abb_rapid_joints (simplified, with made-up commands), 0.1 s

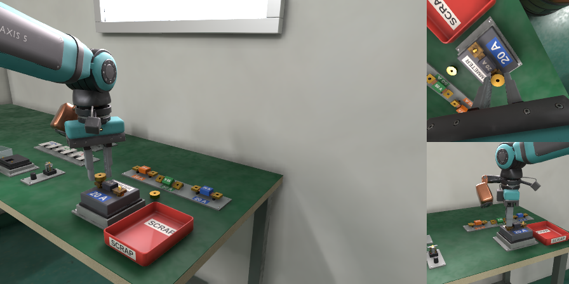R joints -1 1 106 0 72 -48, 663 6 88, 1 0 -100, -75 66 0, 25. Camera 163 -385 359, 92 24 -31, 27 -96 4
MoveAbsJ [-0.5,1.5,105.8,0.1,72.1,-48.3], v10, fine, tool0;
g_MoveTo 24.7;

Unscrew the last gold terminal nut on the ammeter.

MoveAbsJ [-0.6,1.6,105.7,-0.1,72.5,-81.1], v10, fine, tool0;
g_MoveTo 0.0;
